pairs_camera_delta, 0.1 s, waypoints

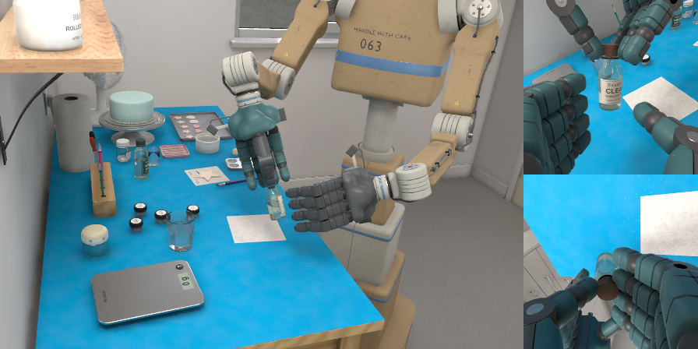R 16 5 1248, 24 96 15, -8 -14 99, 16, tips 0 -29 179, 43 13 184, 14 13 184, -14 13 184, -43 13 184. L 100 74 1241, -95 22 22, 18 -18 97, 59, tips 0 44 180, 43 -41 183, 14 -41 183, -14 -41 183, -43 -41 183. Camera 730, 7 -90 -42

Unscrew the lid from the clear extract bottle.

R: position x=+3 y=+1 z=-2 rotation rx=-0.2 ry=+0.1 rz=-0.1 grip=-15 thumb thumb_x=+0 thumb_y=+22 thumb_z=-8 index index_x=+0 index_y=-11 index_z=-5 middle middle_x=+0 middle_y=-11 middle_z=-5 ring ring_x=+0 ring_y=-12 ring_z=-5 little little_x=+0 little_y=-11 little_z=-5 | L: position x=-2 y=+1 z=+1 rotation rx=+0.1 ry=-0.4 rz=-0.3 grip=+3 thumb thumb_x=+0 thumb_y=+2 thumb_z=+0 index index_x=+0 index_y=-1 index_z=+0 middle middle_x=+0 middle_y=-1 middle_z=+0 ring ring_x=+0 ring_y=-1 ring_z=+0 little little_x=+0 little_y=-1 little_z=+0
